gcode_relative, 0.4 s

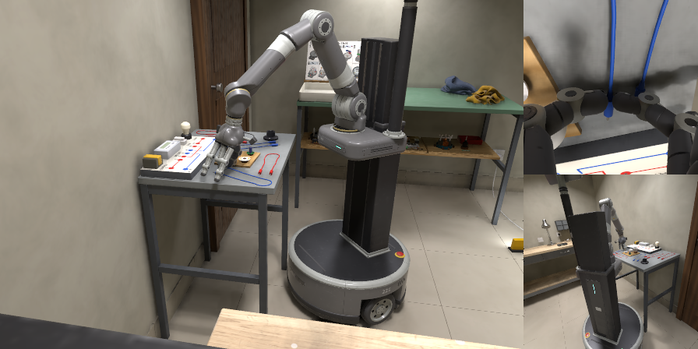R 635 34 820, 16 -9 -98, 80 59 7, 4, tips 0 -15 158, 30 105 172, 0 12 160, -30 104 172. Base. Camera 1102 1380 1396, -38 -84 -39, -91 42 -1

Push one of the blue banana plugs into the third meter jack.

G91 G1 X34.7 Y-7.8 Z31.8 A12.1 B12.2 C11.9 S0.0
M100 (thumb) 0.0 2.2 -0.8
M100 (index) 0.0 -2.5 1.2
M100 (middle) 0.0 -3.0 -1.8
M100 (ring) 0.0 -1.3 0.7
